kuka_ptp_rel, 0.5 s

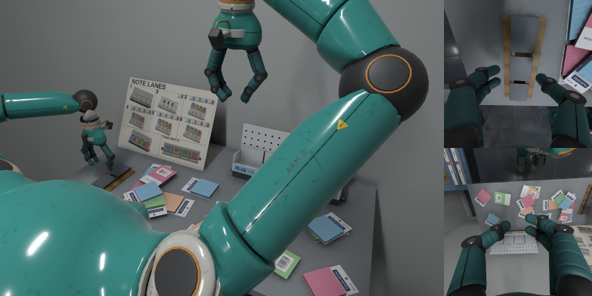R joints 144 66 -77 92 135 -115 -22, 339 -154 469, 0 0 -100, 0 100 0, 24, tips 0 -21 145, 12 20 147, -12 20 147. L joints 71 90 -61 108 -85 83 -56, 426 385 85, 0 1 -100, -5 -100 -1, 60, tips 0 39 145, 12 -38 147, -12 -38 147. Torso joints 465. Base. Camera -161 -363 690, 76 36 -54, 43 -90 -1

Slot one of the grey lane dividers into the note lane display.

R: PTP_REL {A1 0.02, A2 -0.06, A3 -0.01, A4 -0.02, A5 0.01, A6 0.01, A7 0.04}
R: GRIP(24.1)
L: PTP_REL {A1 -0.78, A2 -0.21, A3 -0.35, A4 -0.16, A5 -0.61, A6 -0.94, A7 -0.16}
L: GRIP(59.4)
